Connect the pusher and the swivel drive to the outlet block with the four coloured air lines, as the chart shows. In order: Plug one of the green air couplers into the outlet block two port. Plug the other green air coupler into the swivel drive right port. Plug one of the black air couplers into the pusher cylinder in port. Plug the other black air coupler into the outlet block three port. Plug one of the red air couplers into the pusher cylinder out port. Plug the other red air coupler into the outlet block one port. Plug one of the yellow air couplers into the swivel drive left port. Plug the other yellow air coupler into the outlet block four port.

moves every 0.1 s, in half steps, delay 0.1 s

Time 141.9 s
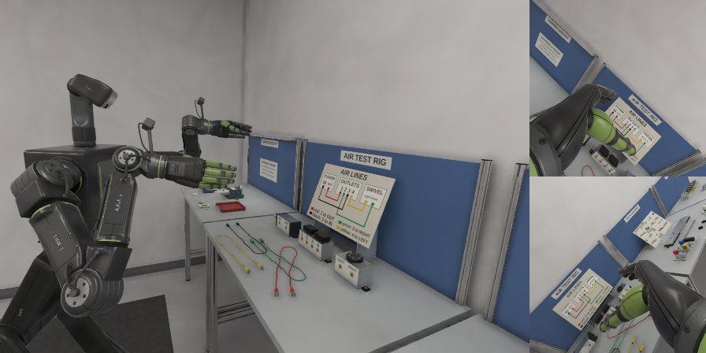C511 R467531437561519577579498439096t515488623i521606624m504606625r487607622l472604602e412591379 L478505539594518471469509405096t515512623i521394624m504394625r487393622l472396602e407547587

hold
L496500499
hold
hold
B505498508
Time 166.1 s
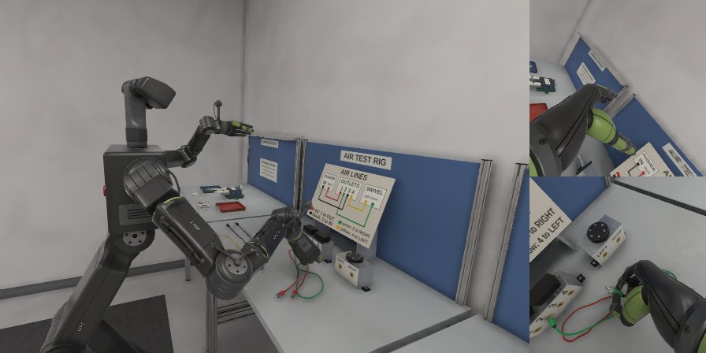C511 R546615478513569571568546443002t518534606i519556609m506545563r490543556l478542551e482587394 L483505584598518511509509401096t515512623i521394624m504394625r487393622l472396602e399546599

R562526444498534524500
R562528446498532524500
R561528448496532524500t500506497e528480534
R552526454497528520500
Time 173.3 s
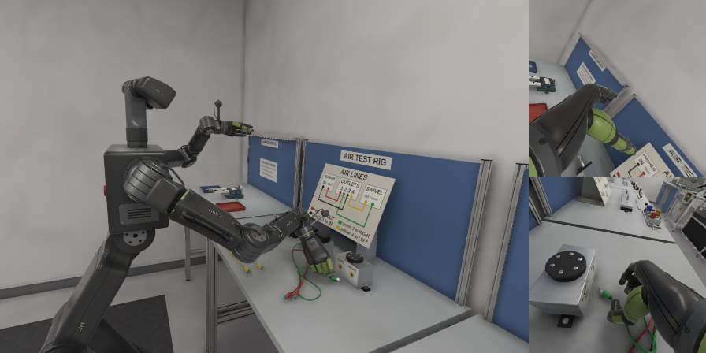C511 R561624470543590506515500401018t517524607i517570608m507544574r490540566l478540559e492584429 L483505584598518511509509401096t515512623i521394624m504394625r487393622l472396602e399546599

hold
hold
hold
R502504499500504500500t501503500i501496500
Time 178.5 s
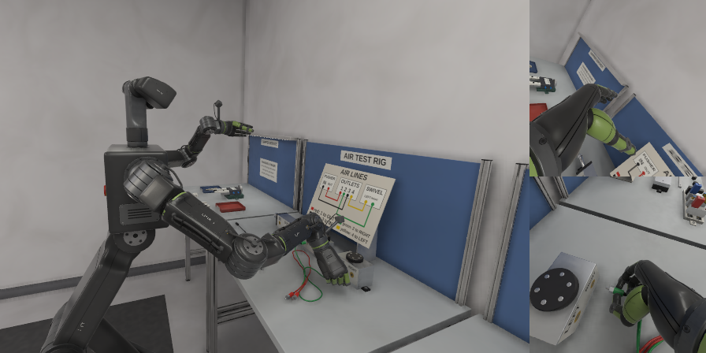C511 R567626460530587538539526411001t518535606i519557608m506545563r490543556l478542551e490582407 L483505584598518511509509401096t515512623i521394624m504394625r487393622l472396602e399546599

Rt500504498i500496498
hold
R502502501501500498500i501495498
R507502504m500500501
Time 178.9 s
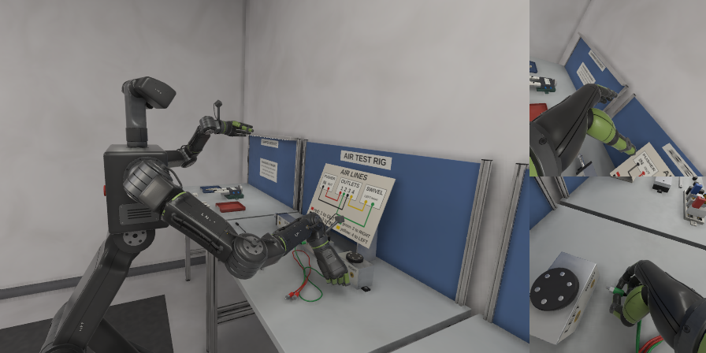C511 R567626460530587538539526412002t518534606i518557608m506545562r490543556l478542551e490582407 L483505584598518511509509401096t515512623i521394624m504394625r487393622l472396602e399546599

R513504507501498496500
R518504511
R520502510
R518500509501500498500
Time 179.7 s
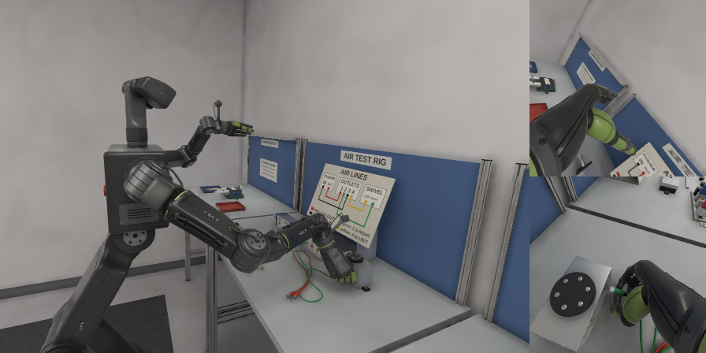C511 R574626463531586539540525412002t517534606i519557608m506545563r490543556l478542551e492582413 L483505584598518511509509401096t515512623i521394624m504394625r487393622l472396602e399546599

Rt501505498i501493496
Rt501506498i501492496
Rt502507497i502491495
Rt502511495i502488493l500500501
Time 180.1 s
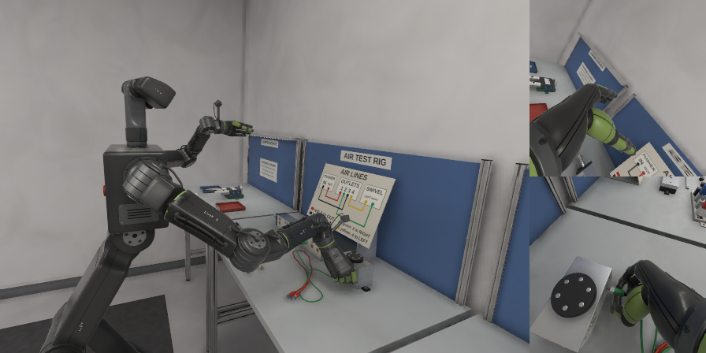C511 R574626463531586539540525412001t517534606i518557608m506545563r490543556l478542551e492581414 L483505584598518511509509401096t515512623i521394624m504394625r487393622l472396602e399546599

R503498503t503517490i504483489r500500501
R507498506t503518490i502482488
R509492515
R509494515r500500499
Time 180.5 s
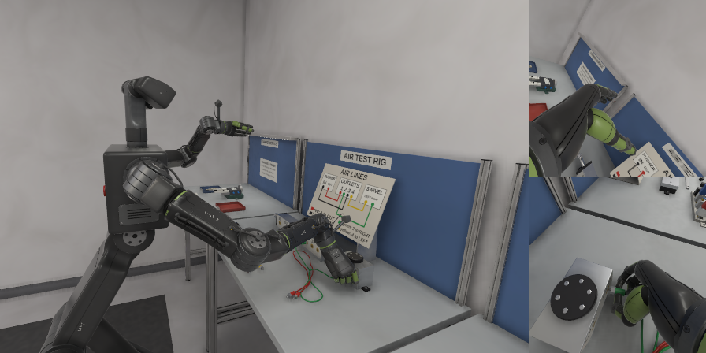C511 R575626463531587539540525412000t515536605i519556607m506545563r490543557l478542551e492581414 L483505583598518511509510401096t515512623i521394624m504394625r487393622l472396602e399546599

R511496513
R511496511l501500499
R511492511502498499500
hold
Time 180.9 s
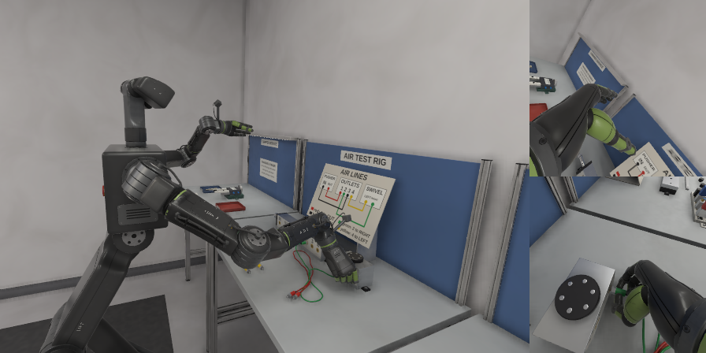C511 R576626464531587539540525412000t515536605i519557607m506545563r490543556l478542551e493581416 L483505583598518510509510401096t515512623i521394624m504394625r487393622l472396602e399546599

R509496515
R509500515
R511500513
R508498508e507488504
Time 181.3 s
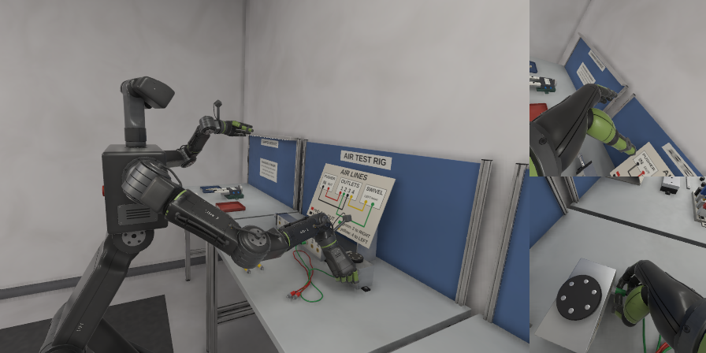C511 R576626465531586539540525412000t515536605i519557607m506545563r490543556l478542551e493581417 L483505583598518511509510401096t515512623i521394624m504394625r487393622l472396602e399546599

R501496502
R498498499
R496498499
R496498499
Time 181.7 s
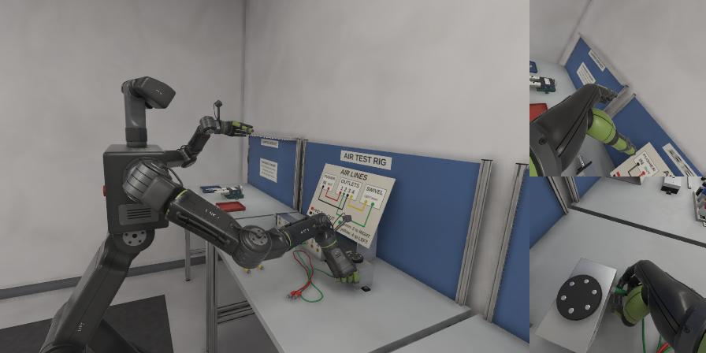C511 R576626464532586540541526412000t516536605i519556607m506545563r490543556l478542551e493580416 L483505584598518511509509401096t515512623i521394624m504394625r487393622l472396602e399546599

hold
hold
Rt502511494i502489494
Rt500502499i500498499
Rt500498500i500501500
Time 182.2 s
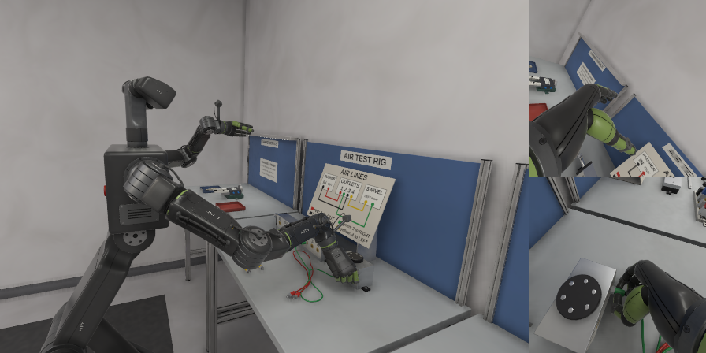C511 R576626464531586540541526412000t516535605i518557608m506545563r490543556l478542551e493580415 L483505584598518511509509401096t515512623i521394624m504394625r487393622l472396602e399546599

Rt500496501i500503499
Rt500492500i499508499m500500502r500499501l500499501
Rt501492500i499509499m500499505r500499502
Rt501496500i499507500m500500506r500498506l500499504
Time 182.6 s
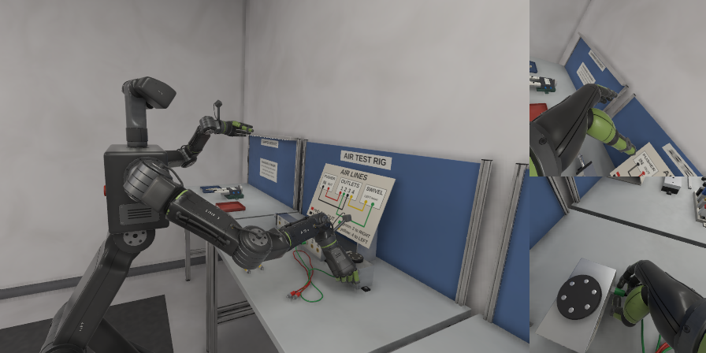C511 R576626464531586540541526412009t516529606i518562607m506545564r490542556l478541551e493580415 L483505584598518511509509401096t515512623i521394624m504394625r487393622l472396602e399546599

Rt501500500i500502500m500500506r500499504l501497505
R497496497m500500506r500499503l501498506
R493484494m500499505r500498503l500500503
R487466488r500498503l500501503
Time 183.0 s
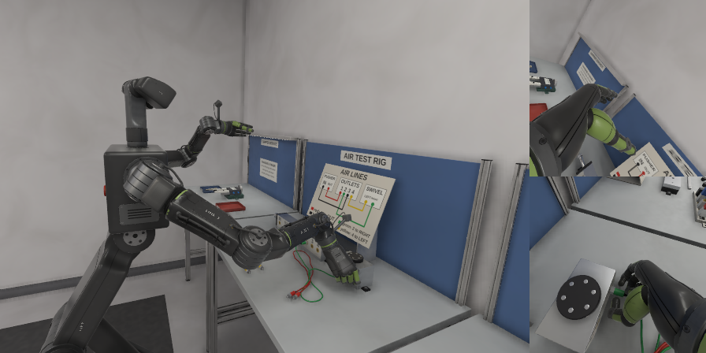C511 R576625464531586540541526412013t517527606i518567607m506544572r490541561l479539557e493580415 L483505584598518511509509401096t515512623i521394624m504394625r487393622l472396602e399546599

R474444481502496499500r500499503l500500502
R458428472506490493500
R436422467507482487500r500501502
R419420464511476482500e462478384
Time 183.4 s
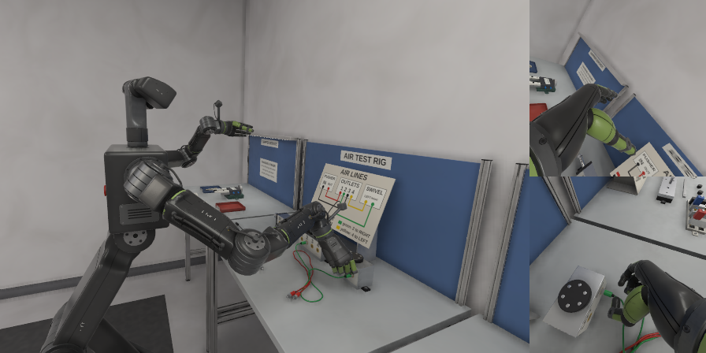C511 R569612460532584544546526415012t517528606i518567607m506543574r490539564l478539559e492578405 L483505584598518510509509401096t515512623i521394624m504394625r487393622l472396602e399546599

R411418462513472481500e455464380
R411418462513470481500
R412420464513470483500
R416420465513472483500
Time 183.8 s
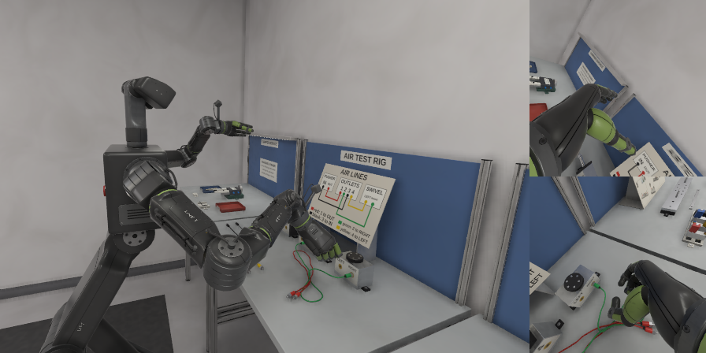C511 R551594451534575557565525428012t517528606i518567607m506543574r490540566l478539559e482572380 L483505583598518510509510401096t515512623i521394624m504394625r487393622l472396602e399546599

R421426469511474482500
R432438474510478486500
R453458483508484492500
R471476492505490495500
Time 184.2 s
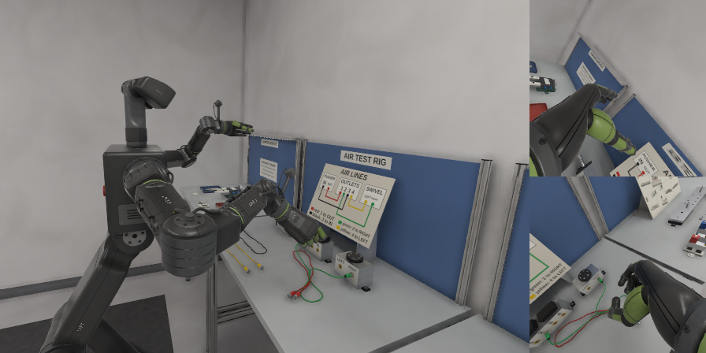C511 R536580445532567567579521442012t517528606i518567607m506543574r490540566l478539559e468553360 L483505583598518511509510401096t515512623i521394624m504394625r487393622l472396602e399546599

hold
R496498499
hold
hold
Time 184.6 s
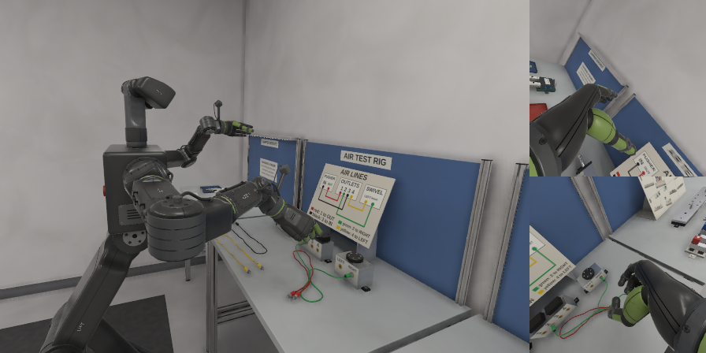C511 R534578445531565569581521445012t517528606i518567607m506543574r490540566l478539559e464545356 L483505584598518511509509401096t515512623i521394624m504394625r487393622l472396602e399546599

B500502500
B500509500
B500520500
B500533500
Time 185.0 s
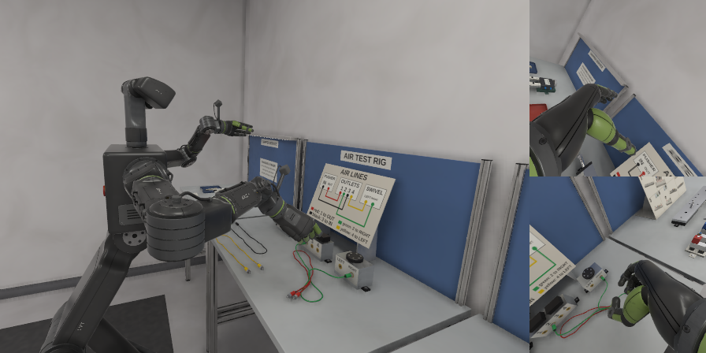C511 R533578445530565570581522445012t517528606i518567607m506543574r490540566l478539559e464545358 L483505584598518511509510401096t515512623i521394624m504394625r487393622l472396602e398546601

B500543500
B501551500
B501558500
R501502498 B500561500
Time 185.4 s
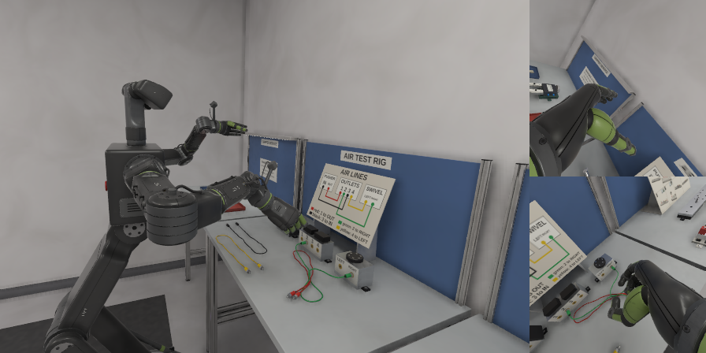C511 R524578464530565570581521445012t517528606i518567607m506543574r490540566l478539559e457546373 L473505604598518511509509401096t515512623i521394624m504394625r487393622l472396602e389547616

B500560500
B500558500
B500553500
B500547500
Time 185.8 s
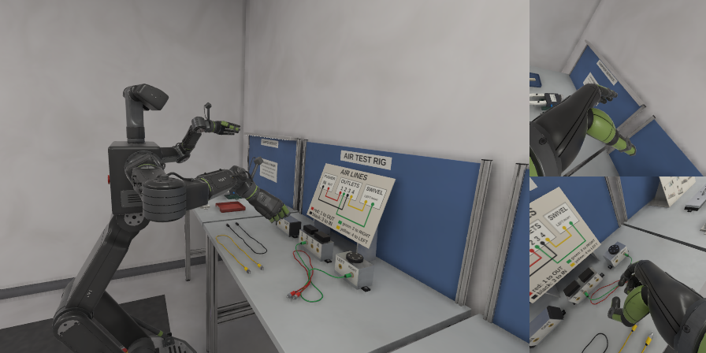C511 R513578487531565569581521445012t517528606i518567607m506543574r490540566l478539559e445545396 L462505627598518510509509401096t515512623i521394624m504394625r487393622l472396602e380546639

B501538500
B500527500
B500514500
hold
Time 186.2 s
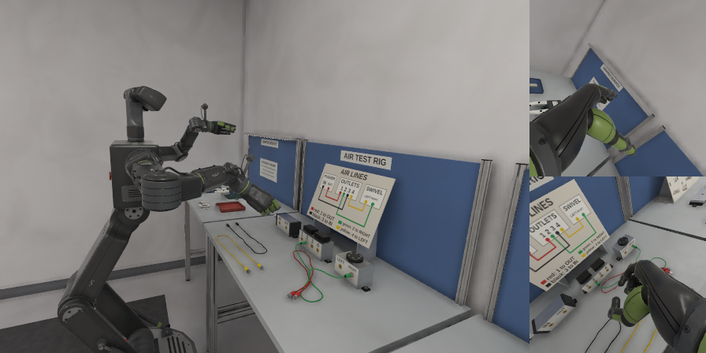C511 R506577502531565569581521445012t517528606i518567607m506543574r490540566l478539559e438545412 L456506641598518510509509401096t515512623i521394624m504394625r487393622l472396602e372546654

hold
hold
hold
hold
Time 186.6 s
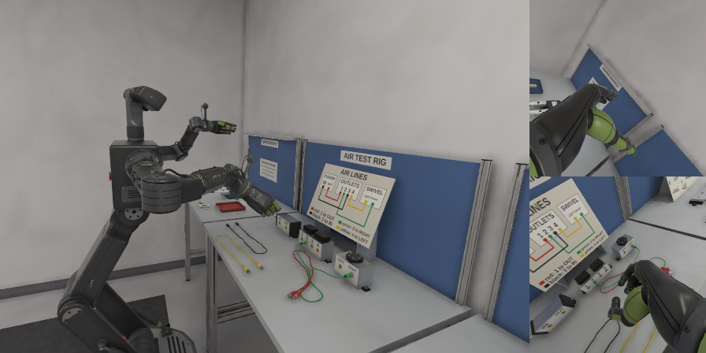C511 R507578499530565570581521445012t517528606i518567607m506543574r490540566l478539559e437545412 L457505638598518510509510401096t515512623i521394624m504394625r487393622l472396602e372546655

hold
hold
hold
hold
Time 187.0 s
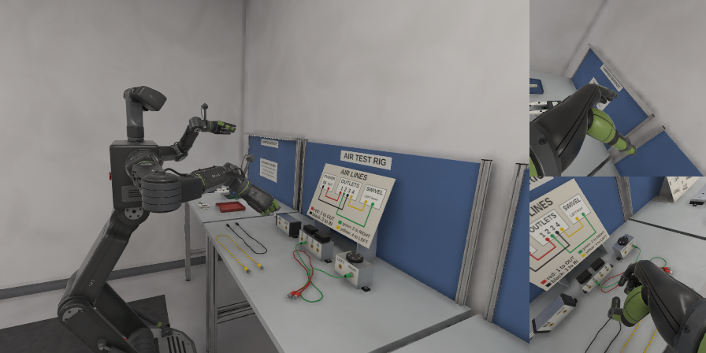C511 R506578501530565569581521445012t517528606i518567607m506543574r490540566l478539559e437545412 L456505640598518511509509401096t515512623i521394624m504394625r487393622l472396602e372546655

R491506510501494498500
R483514526499488498500
R470524552497478497500
R458534574495470495500
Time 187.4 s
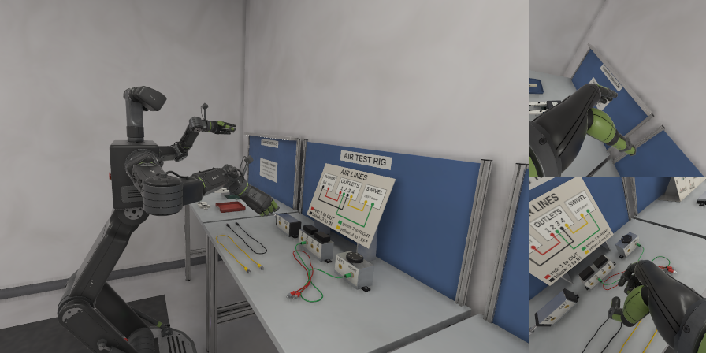C511 R504580504527565571584520450012t517528606i518567607m506543574r490540566l478539559e438547413 L456505639598518511509510401096t515512623i521394624m504394625r487393622l472396602e372546655

R449542592496462493500
R444546601496456491500
R444548603496456491500
R442546602496456491500e531572556
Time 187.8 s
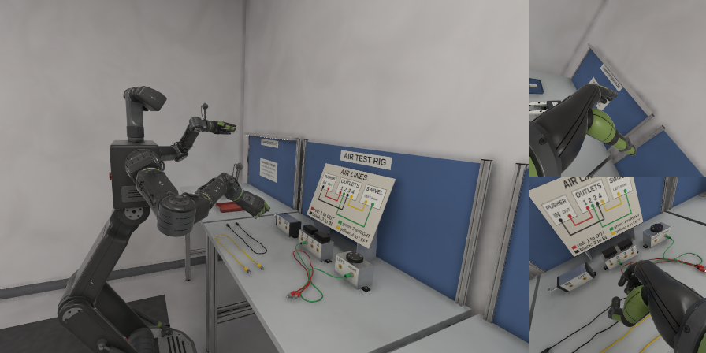C511 R493588524509567574596513476012t517528606i518567607m506543574r490540566l478539559e444562420 L456505640598518511509509401096t515512623i521394624m504394625r487393622l472396602e372546655

R442546602496456491500
R444546603496456491500
R443548605496454493500
R444546603494456492500
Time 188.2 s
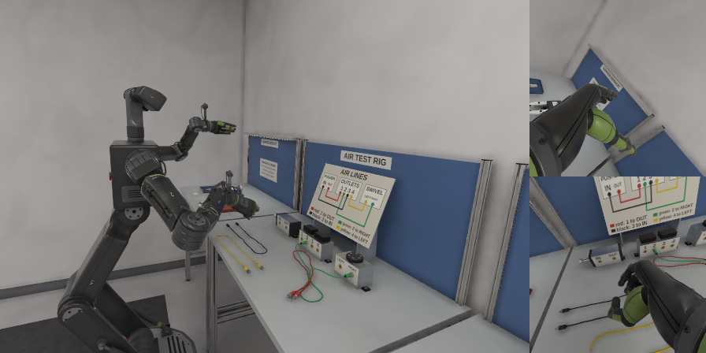C511 R480598547490569571599506508012t517528606i518567607m506543574r490540566l478539559e449578433 L456505640598518511509509401096t515512623i521394624m504394625r487393622l472396602e372546655

R444546603494458490500e528540580
R444548601494458490500
R448552594488464491500
R450558586480474489500
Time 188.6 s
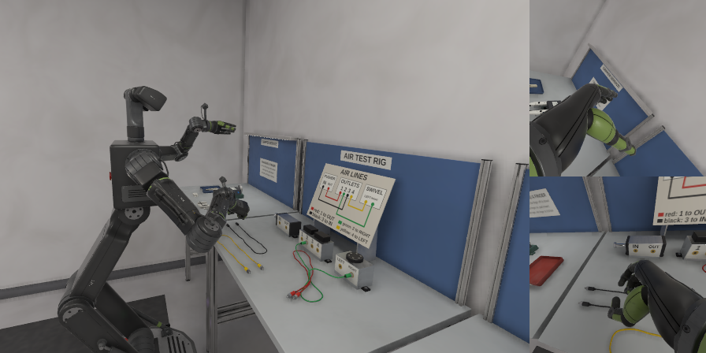C511 R468608568473574561592501539012t517528606i518567607m506543574r490540566l478539559e455588450 L456505640598518511509509401096t515512623i521394624m504394625r487393622l472396602e372546655

R458562574475484485500
R466564559471492484500e508518595
R475550541474498487500
R484532523482500489500
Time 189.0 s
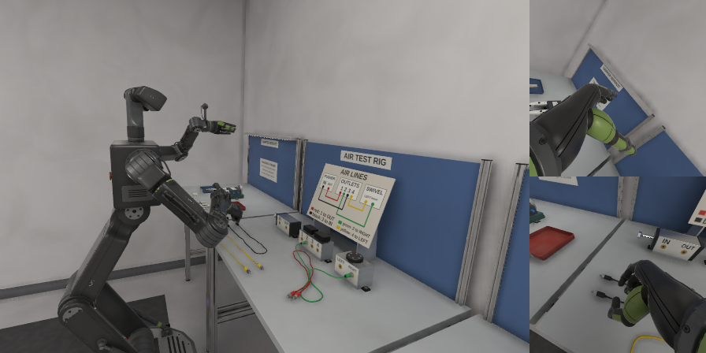C511 R459621583475587543587500549012t517528606i518567607m506543574r490540566l478539559e457594471 L456505640598518511509509401096t515512623i521394624m504394625r487393622l472396602e372546655

R494516509
R498506499
hold
hold
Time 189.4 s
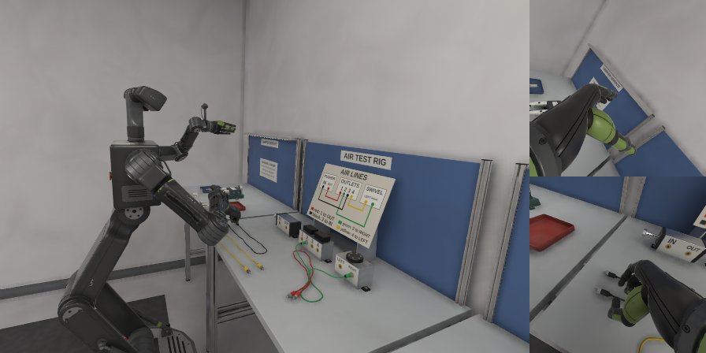C511 R458624585479590538587500549012t517528606i518567607m506543574r490540566l478539559e457595478 L456505640598518511509509401096t515512623i521394624m504394625r487393622l472396602e372546655

R496510507500502500500
R492520516
R489530524
R489536526
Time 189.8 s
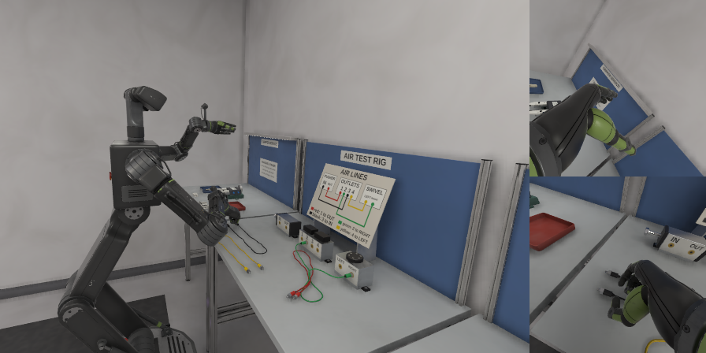C511 R457627587479590539588500548012t517528606i518567607m506543574r490540566l478539559e456596480 L456505640598518511509509401096t515512623i521394624m504394625r487393622l472396602e372546655

R490536520500502500500
R493530511
R495522503
R498516499
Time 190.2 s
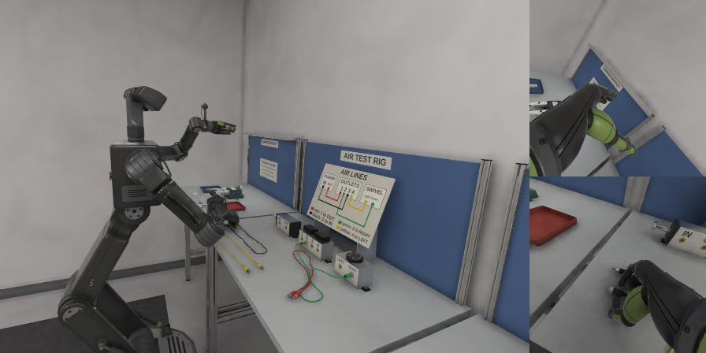C511 R456633592479590538588501547012t517528606i518567607m506543574r490540566l478539559e453599484 L456505640598518511509509401096t515512623i521394624m504394625r487393622l472396602e372546655

R499510498t500500501
Rt500500501
Ri499500501
hold
Rt500504501i500496501
hold
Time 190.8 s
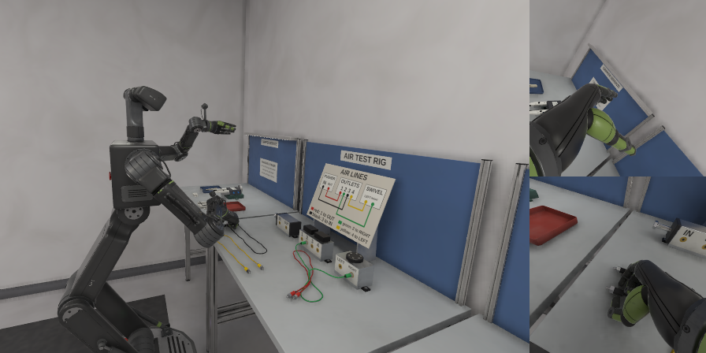C511 R456634592479590539588500547012t517528606i517566607m506543574r490540566l478539559e452600484 L456505640598518511509509401096t515512623i521394624m504394625r487393622l472396602e372546655

R499510496i500496501
Rt500503500i501496500
Ri500496500
Ri500496500
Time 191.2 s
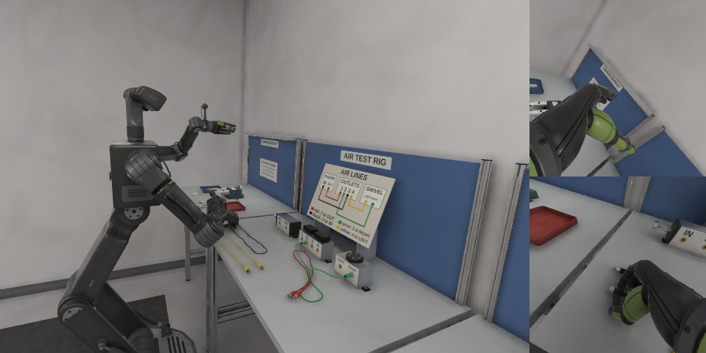C511 R456634592479590539588500547006t518532606i518562607m506543574r490540566l478539559e452600484 L456505640598518511509509401096t515512623i521394624m504394625r487393622l472396602e372546655

Rt499502501i500496501
Ri500501501
Rt499502499i500498499m500500499
Rt500505497i501495497m500500497r500500497l501501498
Rt500508495i501491495
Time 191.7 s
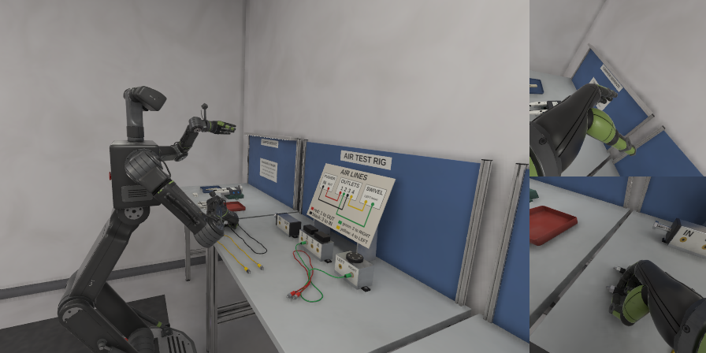C511 R456634592479590539588500547002t518534606i518559607m507543574r490540566l478539559e452600484 L456505640598518511509509401096t515512623i521394624m504394625r487393622l472396602e372546655

Ri501492496m500500497l501501497
Rt500508497i501492497m500500497r500500497l500500498
Rm500500497l500500498
Rm500500497r500500497l500500498
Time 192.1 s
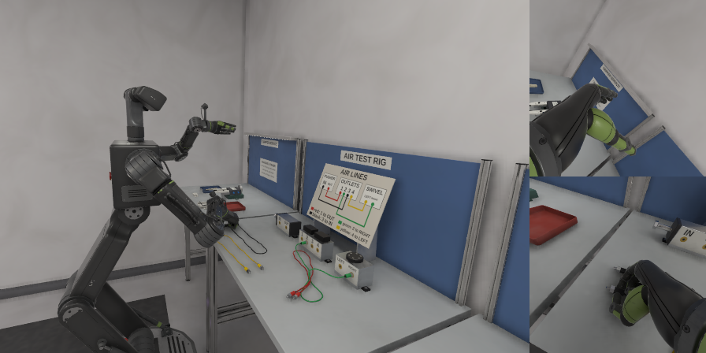C511 R456634592479590539588500547000t518535605i519558606m507544570r490540562l479540556e452600484 L456505640598518511509509401096t515512623i521394624m504394625r487393622l472396602e372546655

R499506496
R499494496m500500497r500500497l500501498e510490501
R501478496e515486504
R509452496503508503500m500500497r500501498l500501498e515484504
